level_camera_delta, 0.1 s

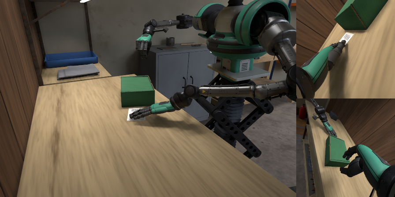R -19 226 1117, -9 96 -25, -29 -27 -92, 32, tips 15 23 124, 23 70 125, 6 70 125, -10 40 66, -21 39 60. L 23 435 701, -24 97 -4, 93 22 -28, 29, tips 55 -104 75, 26 -142 98, 5 -153 102, -18 -145 98, -40 -123 85. Base. Camera 1241, 0 40 92, 100 1 0

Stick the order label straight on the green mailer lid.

R500500500500500500499t500500500m500500500r500500500l500500500 L510502499499501499499t501500500i502498496m500500501r500500500l500500500 B500500500
